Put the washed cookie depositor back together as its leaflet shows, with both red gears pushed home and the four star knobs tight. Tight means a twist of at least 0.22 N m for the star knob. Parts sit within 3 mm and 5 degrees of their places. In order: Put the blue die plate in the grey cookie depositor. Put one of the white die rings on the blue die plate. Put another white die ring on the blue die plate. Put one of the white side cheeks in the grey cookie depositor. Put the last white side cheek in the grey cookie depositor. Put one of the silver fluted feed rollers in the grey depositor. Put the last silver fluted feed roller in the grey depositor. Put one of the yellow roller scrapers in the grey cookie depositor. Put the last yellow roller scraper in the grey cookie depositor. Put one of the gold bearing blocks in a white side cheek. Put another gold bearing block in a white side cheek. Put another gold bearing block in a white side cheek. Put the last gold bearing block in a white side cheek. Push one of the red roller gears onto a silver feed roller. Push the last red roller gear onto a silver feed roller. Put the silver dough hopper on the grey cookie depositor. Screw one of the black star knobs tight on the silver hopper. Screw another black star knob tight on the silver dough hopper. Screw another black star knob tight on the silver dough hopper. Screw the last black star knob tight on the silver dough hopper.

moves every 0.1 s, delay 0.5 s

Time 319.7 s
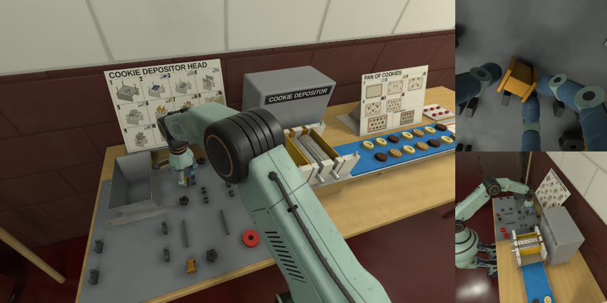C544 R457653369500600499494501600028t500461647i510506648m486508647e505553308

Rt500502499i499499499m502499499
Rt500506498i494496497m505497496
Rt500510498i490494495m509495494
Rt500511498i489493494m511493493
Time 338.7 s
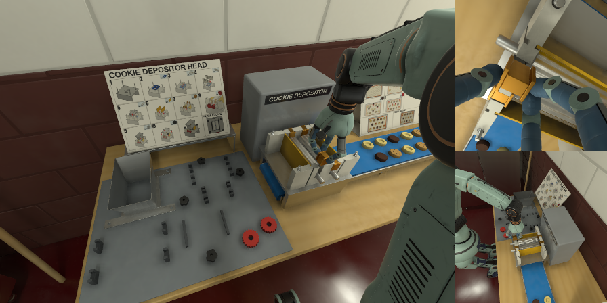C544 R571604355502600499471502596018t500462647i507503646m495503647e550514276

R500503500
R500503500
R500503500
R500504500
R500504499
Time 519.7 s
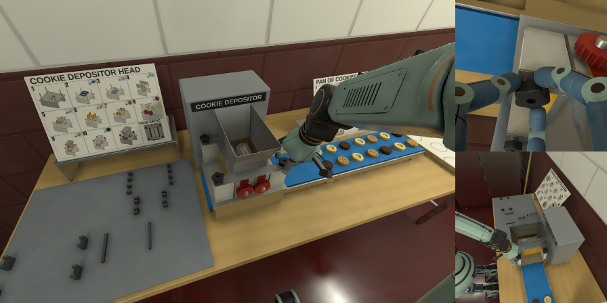C544 R543610348488595528401488501031t500479646i520501645m479521647e545508254

R500498500
R502489499
R506479499
R512473502
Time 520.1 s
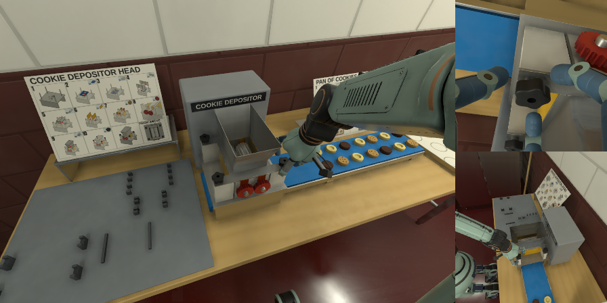C544 R543610348488595528401487501053t500467647i530515646m469521647e545508254

R517472505
R520474507
R519477507
R515481506
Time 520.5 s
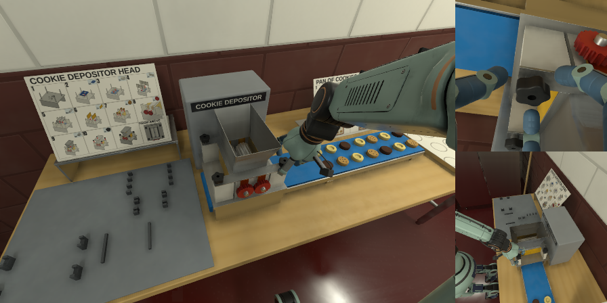C544 R544608348488595528401487501050t500467646i529517647m472517647e545508253

R510487504
R505493503
R502498501
hold
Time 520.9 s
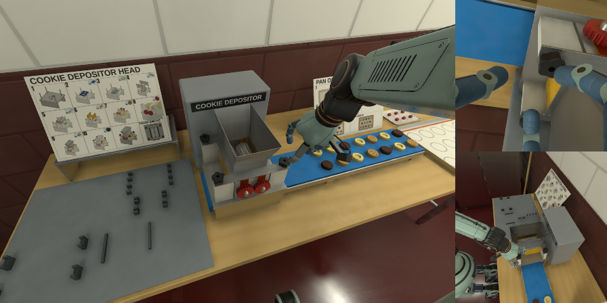C544 R550596350488595529401487501050t500467646i529517647m472517647e544508251

hold
hold
hold
hold
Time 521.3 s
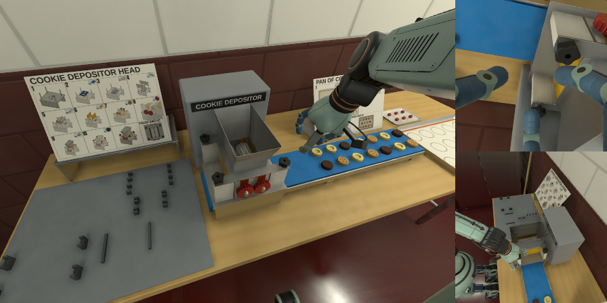C544 R555590352488595528401487501050t500467646i529517647m472517647e544508252

hold
hold
hold
hold
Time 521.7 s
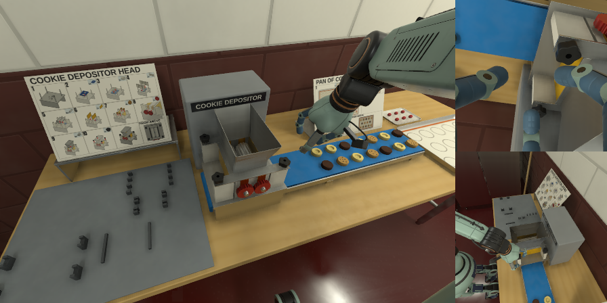C544 R555590352488595528401487501050t500467646i529517647m472517647e544508252

hold
hold
hold
hold
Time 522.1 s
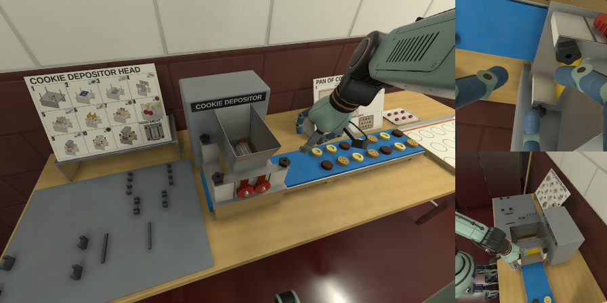C544 R555590352488595528401487501050t500467646i529517647m472517647e544508252

done
